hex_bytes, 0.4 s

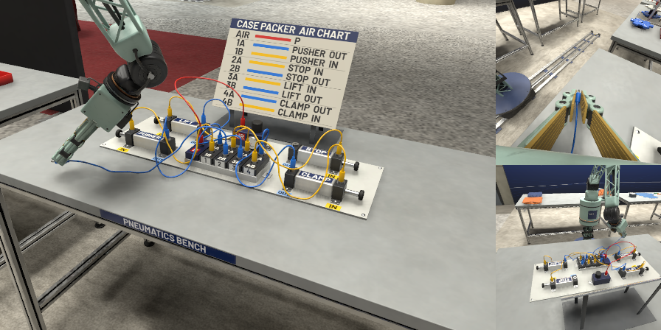R -460 501 916, -69 72 -1, -3 -2 100, 12. Camera 567, 1 49 87, 100 -3 0

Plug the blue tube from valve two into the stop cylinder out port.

81D7713B47FE68D682FFA
